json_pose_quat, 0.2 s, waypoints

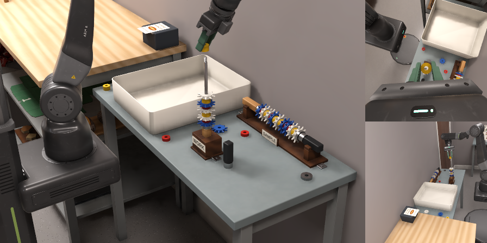R 458 -142 356, -18 43 -88, 92 39 1, 26. Base. Camera -380 -1478 979, 43 76 -49, 86 -51 -4
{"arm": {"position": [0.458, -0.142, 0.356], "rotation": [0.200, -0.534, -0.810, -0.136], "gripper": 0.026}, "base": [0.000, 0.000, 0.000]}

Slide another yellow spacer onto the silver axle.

{"arm": {"position": [0.456, -0.155, 0.348], "rotation": [0.200, -0.534, -0.811, -0.134], "gripper": 0.016}}
